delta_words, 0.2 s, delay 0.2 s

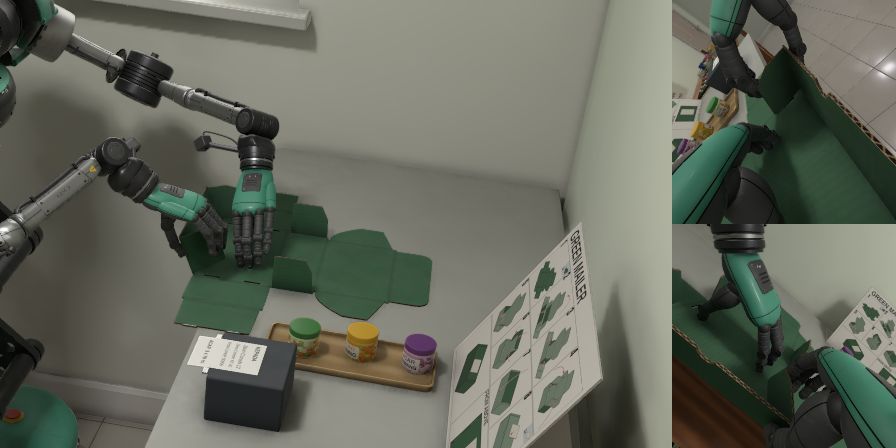R -138 925 1691, 26 97 1, 97 -26 1, 44, tips 15 21 124, 21 79 125, 4 81 125, -13 79 122, -28 81 109. L -50 964 1785, 18 98 -3, 11 1 99, 96, tips 12 17 120, 21 -111 121, 4 -111 122, -12 -112 119, -28 -110 98. Base. Camera 975, 5 45 89, 99 -11 0

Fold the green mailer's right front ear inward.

R left 1 away 18 tipaway 0 close 31t501519496i500485498m500488499r500490500l500491500 L down 9 away 2 tipleft 1t502499501i500500500m501500500r500500500l500500500 B500500500
